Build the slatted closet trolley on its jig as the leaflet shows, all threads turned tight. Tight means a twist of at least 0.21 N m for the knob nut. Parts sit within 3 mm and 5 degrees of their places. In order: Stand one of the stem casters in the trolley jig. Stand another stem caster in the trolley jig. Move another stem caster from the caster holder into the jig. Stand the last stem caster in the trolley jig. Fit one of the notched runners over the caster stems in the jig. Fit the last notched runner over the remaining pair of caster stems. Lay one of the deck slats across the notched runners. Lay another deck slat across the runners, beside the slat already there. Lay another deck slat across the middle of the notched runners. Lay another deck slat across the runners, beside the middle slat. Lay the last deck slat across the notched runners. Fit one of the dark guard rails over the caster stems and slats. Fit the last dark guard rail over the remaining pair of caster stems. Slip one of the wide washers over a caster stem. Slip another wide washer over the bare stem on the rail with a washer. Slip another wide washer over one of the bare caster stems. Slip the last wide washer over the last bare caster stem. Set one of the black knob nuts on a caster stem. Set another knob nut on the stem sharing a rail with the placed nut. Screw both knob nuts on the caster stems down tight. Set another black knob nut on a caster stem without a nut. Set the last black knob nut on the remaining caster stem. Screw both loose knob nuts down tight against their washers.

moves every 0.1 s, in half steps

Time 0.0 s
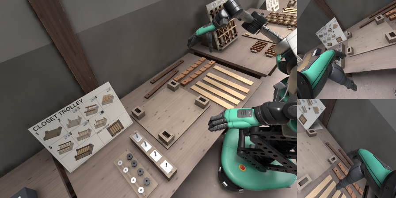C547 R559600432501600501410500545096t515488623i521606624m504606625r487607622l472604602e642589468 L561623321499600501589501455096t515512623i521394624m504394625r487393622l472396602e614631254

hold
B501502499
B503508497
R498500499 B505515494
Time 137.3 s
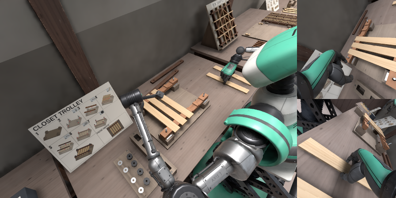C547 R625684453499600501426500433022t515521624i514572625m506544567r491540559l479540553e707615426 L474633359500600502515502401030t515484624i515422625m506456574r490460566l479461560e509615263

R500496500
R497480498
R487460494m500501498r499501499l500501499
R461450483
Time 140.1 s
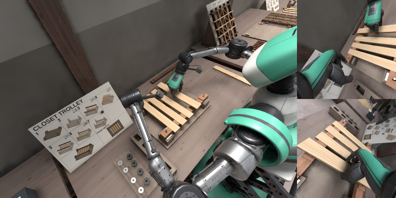C547 R526658406509599509428512432022t516521624i516572625m506545563r490543556l478541551e616615445 L474633359500600502515502401030t515484624i515422625m506456574r490460566l479461560e509615263

R500502500
hold
hold
hold
hold
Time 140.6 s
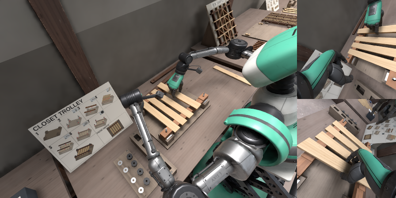C547 R526658406508599509428512432022t516521624i516572625m506545563r490543556l478541551e616615445 L474633359500600502515502401030t515484624i515422625m506456574r490460566l479461560e509615263

R501502498501502503500
R499508497502504504500
R500510500t504523494
R500508500
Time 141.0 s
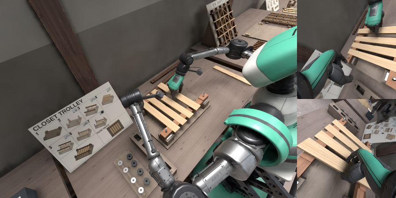C547 R526660406507599510426512433022t516521624i516572625m506545563r490543556l478541551e617615446 L474633359500600502515502401030t515484624i515422625m506456574r490460566l479461560e509615263

R500508500
R498508499
R498504496
R496502495
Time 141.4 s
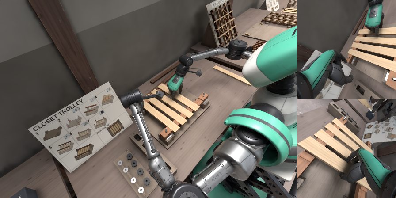C547 R525661406507599510426512433022t517521624i516572625m506545563r490543556l478541551e617616445 L474633359500600502515502401030t515484624i515422625m506456574r490460566l479461560e509615263

R498504496498500503500
R500508500493500507500
R503508502487500513500
R505510503485500517500
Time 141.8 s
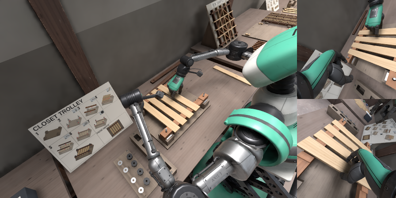C547 R525662405503600506426507433022t517520624i516571625m506545563r490543556l478541551e619619447 L474633359500600502515502401030t515484624i515422625m506456574r490460566l479461560e509615263

R505510503
R502506501495500504500e510502504
hold
hold
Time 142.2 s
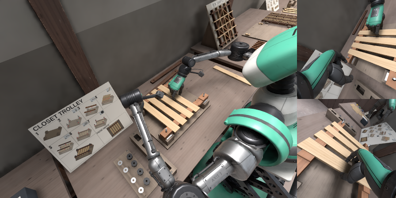C547 R525663406496600500426498432022t517521624i516572625m506545563r490543556l478541551e623621448 L474632359500600502515502401030t515484624i515422625m506456574r490460566l479461560e509615263

hold
Rt502518496i501483496
Rt500506499i500494499
Rt500499500i500501500
Rt500499500
Rt500498500i500502500
Rt500498500i500502500
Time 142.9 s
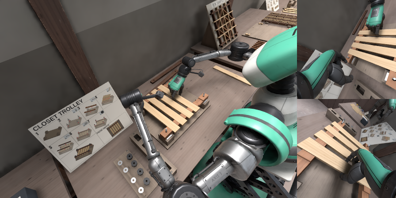C547 R525663406497600500426498433026t516518624i516574625m506545563r490543556l478541551e623621448 L474633359500600502515502401030t515484624i515422625m506456574r490460566l479461560e509615263

Rt500496500i500504500
Ri501503500
Rt500498500i500502500m500499504r500500503l500499502
hold
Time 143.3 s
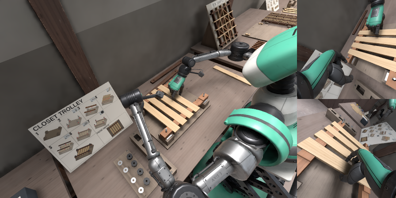C547 R525663406497600500426498433030t516515624i517576625m506544565r490543557l478541552e623621448 L474633359500600502515502401030t515484624i515422625m506456574r490460566l479461560e509615263

Rr500499502
Rr500499501l500500501
Rr500499501
R500498500i499502500
R502494501l501500501
R502476501
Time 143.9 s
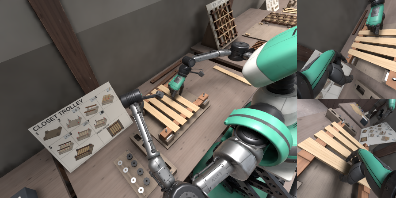C547 R525663406497600500426497433031t516515624i516577625m506544567r490541559l478541554e623621448 L474633359500600502515502401030t515484624i515422625m506456574r490460566l479461560e509615263

R508460503t500498500i500503500m500500502r500500502l500500501
R536462518500502500500t499497500i500503500m500500504l500500502
R568476538m500500505
R595496552501502498500m500500505r500500502e598500523
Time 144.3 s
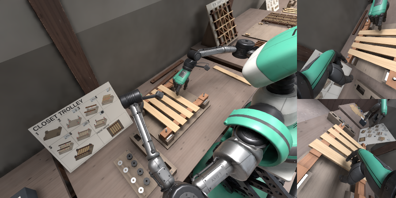C547 R535656411496600500425497433035t516512624i515581625m506544571r490541561l478540556e630619451 L474633359500600502515502401030t515484624i515422625m506456574r490460566l479461560e509615263

R609510560501502498500l500500502e618504519
R615518562r500500502e624508509
R615520562499502497500m500500501r500500502e621508498
R613520561499502497500l500500501e619504487
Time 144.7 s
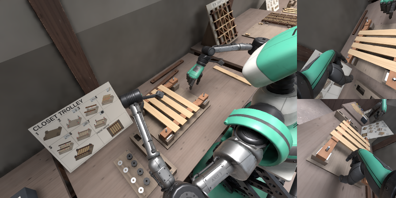C547 R559660425497600501424498435035t515512624i515581625m506544574r490541564l478540558e656620453 L474633359500600502515502401030t515484624i515422625m506456574r490460566l479461560e509615263

R613520561499502497500r500500502
R615518562
R615520562499502497500r500499502l501499502
R615520562
